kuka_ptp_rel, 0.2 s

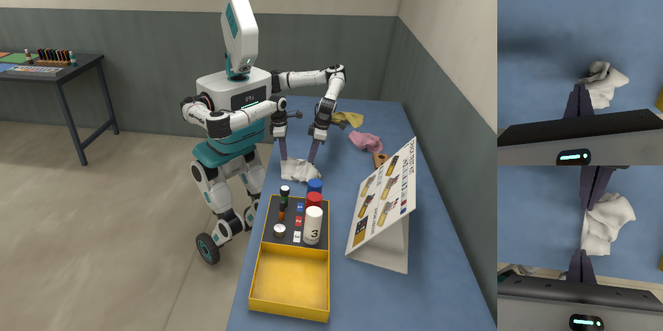R joints 102 15 -91 113 -87 83 -122, 362 21 61, 12 10 -99, 65 -76 0, 2. L joints 106 30 -103 93 -67 83 102, 451 97 61, -12 -11 -99, 67 -74 0, 3. Torso joints 279. Base. Camera 1243 -895 888, -64 52 -57, 64 77 -1

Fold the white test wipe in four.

R: PTP_REL {A1 -0.65, A2 -1.91, A3 -0.72, A4 0.22, A5 -1.17, A6 -0.68, A7 2.13}
R: GRIP(4.3)
L: PTP_REL {A1 -0.42, A2 2.02, A3 -0.56, A4 2.83, A5 -0.95, A6 -1.02, A7 0.61}
L: GRIP(4.7)
